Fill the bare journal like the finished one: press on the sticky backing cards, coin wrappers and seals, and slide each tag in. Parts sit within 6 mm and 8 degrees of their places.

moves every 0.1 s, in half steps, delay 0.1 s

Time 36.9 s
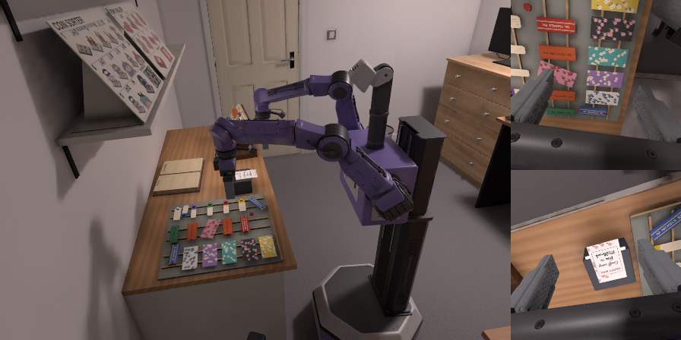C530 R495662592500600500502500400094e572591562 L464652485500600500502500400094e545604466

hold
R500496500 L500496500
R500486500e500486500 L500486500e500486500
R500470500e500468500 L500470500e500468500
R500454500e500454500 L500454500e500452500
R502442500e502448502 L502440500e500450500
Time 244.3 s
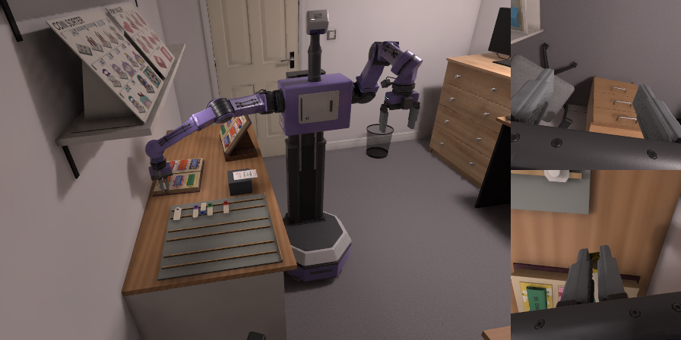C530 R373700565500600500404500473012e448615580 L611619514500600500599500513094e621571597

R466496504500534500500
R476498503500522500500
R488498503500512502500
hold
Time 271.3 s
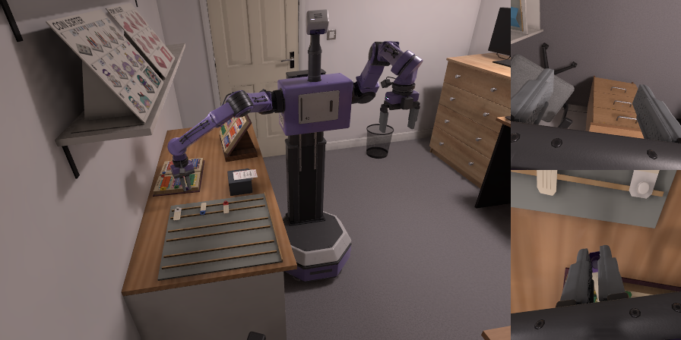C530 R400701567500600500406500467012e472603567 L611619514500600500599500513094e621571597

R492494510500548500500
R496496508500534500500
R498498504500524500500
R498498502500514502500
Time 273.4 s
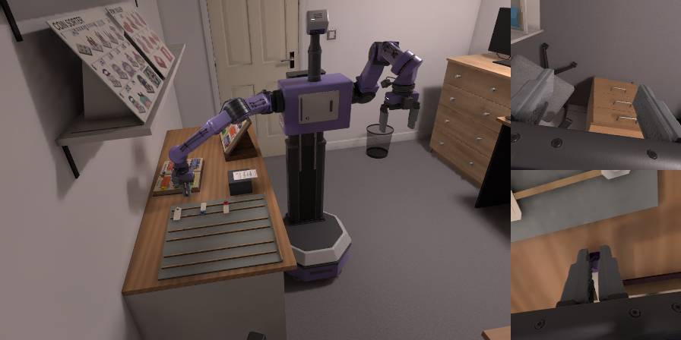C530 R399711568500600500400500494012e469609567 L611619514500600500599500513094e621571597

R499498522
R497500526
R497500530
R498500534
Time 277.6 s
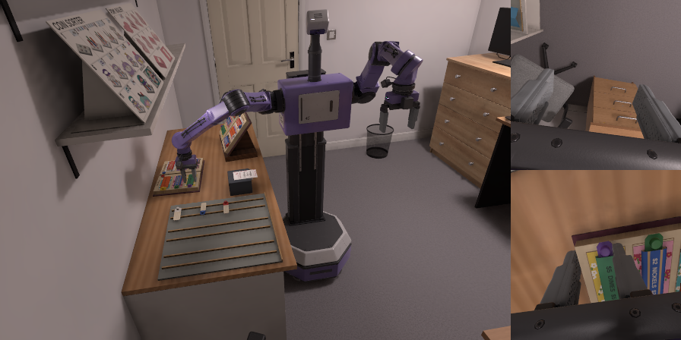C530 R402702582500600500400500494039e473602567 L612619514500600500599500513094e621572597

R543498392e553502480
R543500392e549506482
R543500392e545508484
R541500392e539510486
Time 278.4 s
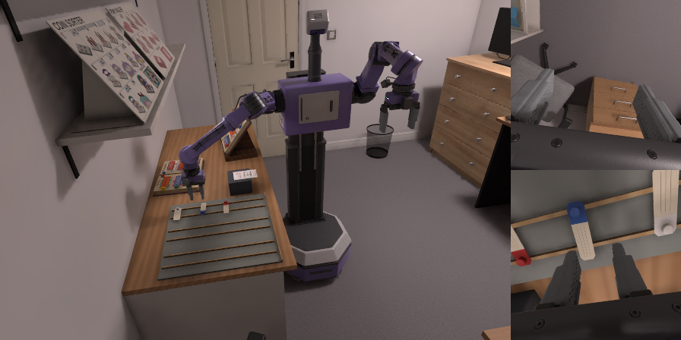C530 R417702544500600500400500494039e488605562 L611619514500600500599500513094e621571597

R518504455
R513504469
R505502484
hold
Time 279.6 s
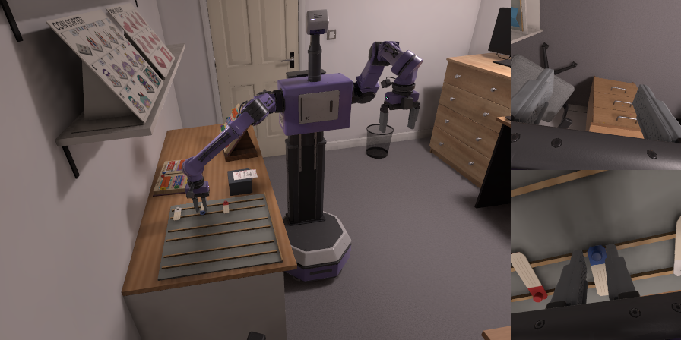C530 R421711535501600500400501493025e487612560 L611619514500600500599500513094e621571597

R502512500
R500506500
R500502500
hold
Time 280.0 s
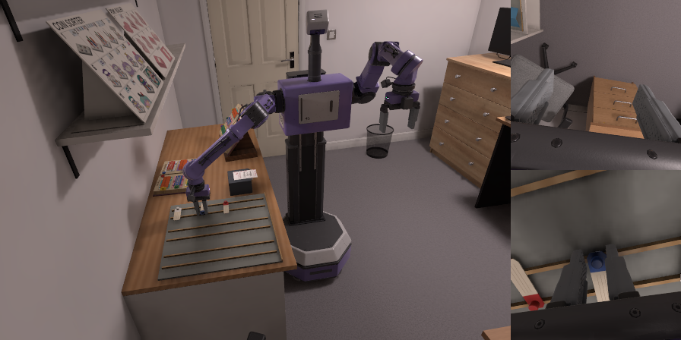C530 R421713535500600500400500493025e487613560 L611619514500600500599500513094e621572597

R500500500500500500485
hold
hold
hold
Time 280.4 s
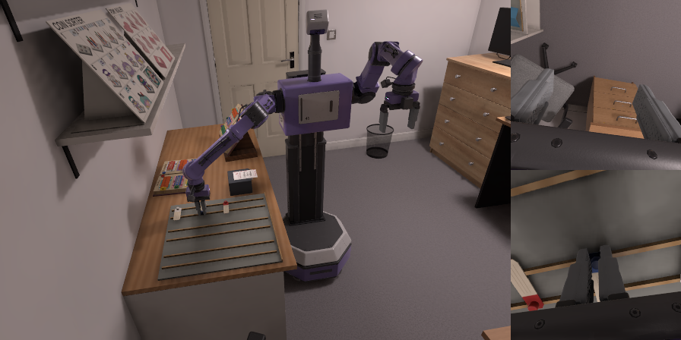C530 R421714535500600500400500493012e487613560 L611619514500600500599500513094e621572597

hold
R500498500500500500497
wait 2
R500486500
R500472504498498500500
R493454518498490502500
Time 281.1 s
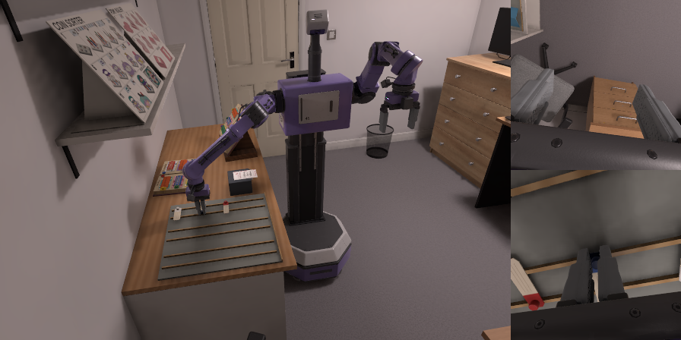C530 R421711535500600500400500493012e487612560 L611619514500600500599500513094e621572597

R486448541500476500500
R471454569500458500500e492464510
R460466594502444500500
R455482608500434500500
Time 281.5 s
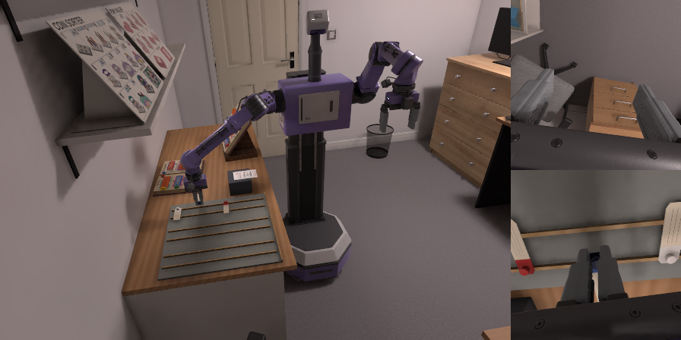C530 R416703546500600499404500470012e486605562 L612619514500600500599500513094e621571597

R453492610500430500500
R451500614500430500500e451486518
R453500614502430500500e451494518
R453500614502430500500e447498520
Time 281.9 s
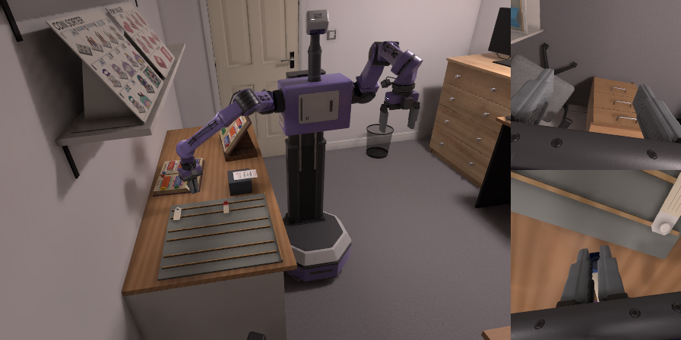C530 R408702566500600499426500433012e478601566 L611619514500600500599500513094e621571597

R453500612500428500500e443496525
R451500612500428500500e437498529
R451500614500428502500e437502531
R451500614502428502500e437504535
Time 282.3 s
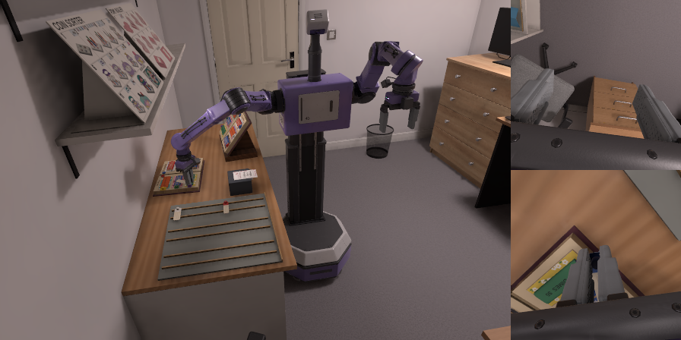C530 R399702587500600499463499407012e466601571 L611619514500600500599500513094e621571597

R453500614502428500500e436508539
R453500612502430500500e434512543
R453500614500430500500e434516547
R451500612500430502500
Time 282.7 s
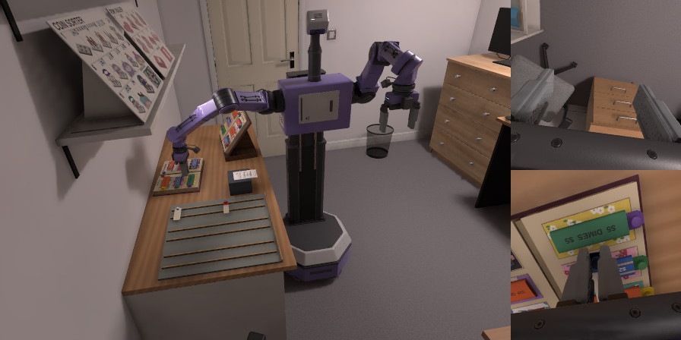C530 R390702608500600500507500400012e454602579 L611619514500600500599500513094e621571597

R453500614500428502500
R453500612500428502500
R453500614500428500500
R453500614500430500500e445532567
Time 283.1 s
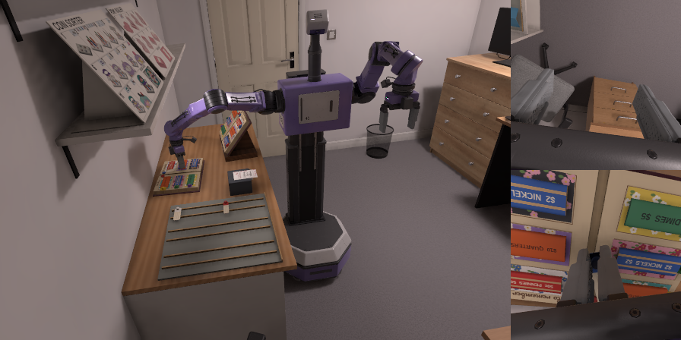C530 R381702628500600499550499413012e443606590 L611619514500600500599500513094e621571597

R451500614500430500500e449540568
R451498612500430502500
R451496612500430502500
R453494612500430502500
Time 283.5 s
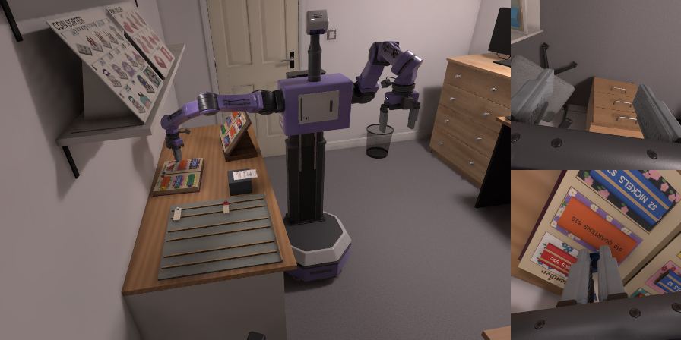C530 R372702649501600499583499444012e433613604 L611619514500600500599500513094e621572597

R453492612500430502500
R455492606500434502500
R458492596500440502500
R464494580500448502500
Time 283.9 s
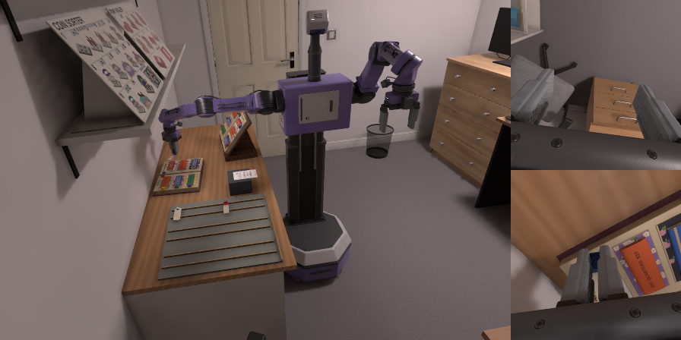C530 R364701669501600499598499483012e428623621 L611619514500600500599500513094e621572597

R471496565500458502500
R478496549500470502500
R485496533500480502500
R491496518500488502500
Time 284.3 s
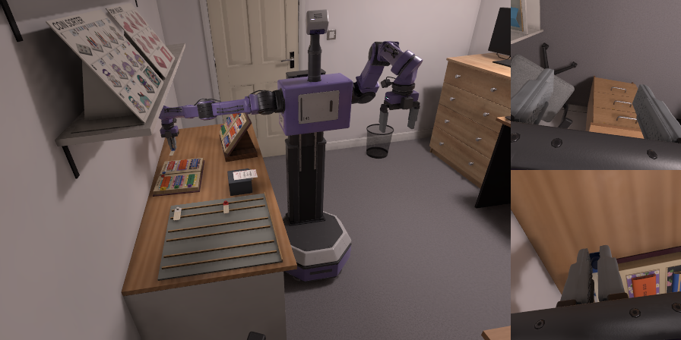C530 R359700679501600500600499505012e427630633 L611619514500600500599500513094e621572597

hold
hold
hold
R500512500
R502524502
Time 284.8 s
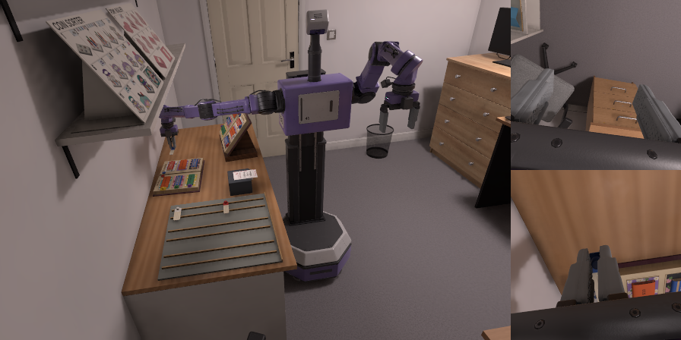C530 R359700680500600499600500507012e427630634 L611619514500600500599500513094e621571597

R502536504
R500540506
R500538504
R500530502
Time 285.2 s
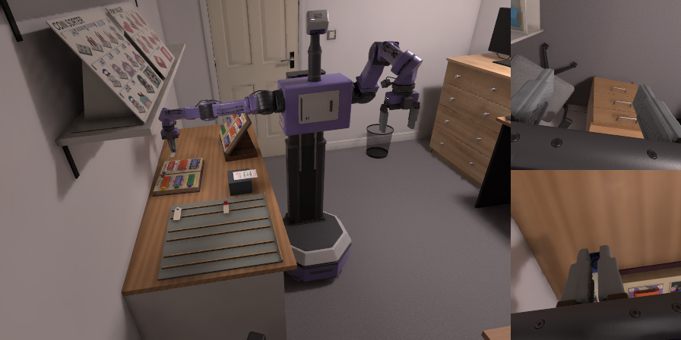C530 R359707681500600499600500507012e428633637 L611619514500600500599500513094e621571597

R500522500
R500518500
R500512500
R500508500
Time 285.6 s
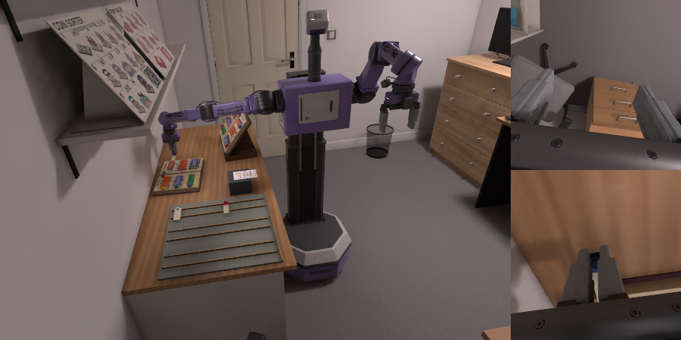C530 R359711681500600499600500507012e428635639 L611619514500600500599500513094e621571597

R502500500
R502492498
R502492490
R501494484
